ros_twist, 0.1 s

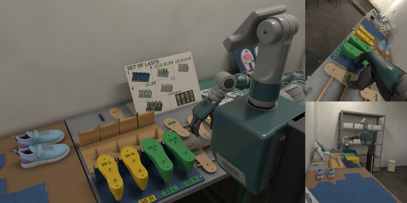R 341 -98 153, -2 -1 -100, 12 99 -1, 64, tips 15 7 124, 23 86 125, 6 86 125, -10 40 66, -21 39 60. Base. Camera -307 582 880, 71 -46 -53, -56 -83 -3

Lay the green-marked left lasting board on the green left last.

twist: {linear: {x: -0.012, y: 0.007, z: -0.094}, angular: {x: 0.00, y: 0.00, z: 0.00}}
gripper: {position: 0.066}
thumb: {thumb_x: 0.005, thumb_y: -0.012, thumb_z: 0.000}
index: {index_x: -0.003, index_y: 0.012, index_z: 0.000}
middle: {middle_x: 0.000, middle_y: 0.022, middle_z: 0.000}
ring: {ring_x: 0.000, ring_y: 0.000, ring_z: 0.000}
little: {little_x: 0.000, little_y: 0.000, little_z: 0.000}
cmd_vel: {linear: {x: 0.000, y: 0.000}, angular: {z: 0.00}}
